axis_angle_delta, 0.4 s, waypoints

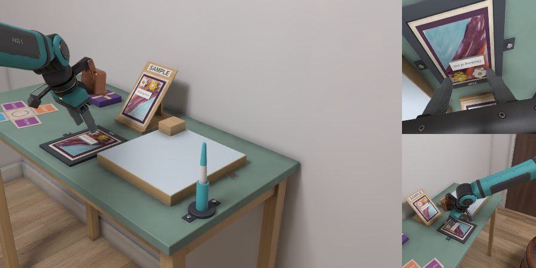R 659 484 31, 38 4 -93, -11 99 0, 58. Camera 200 -511 514, 60 68 -43, 76 -65 4

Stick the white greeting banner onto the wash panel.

position: -2.6 -0.3 6.9; gripper: 8.0
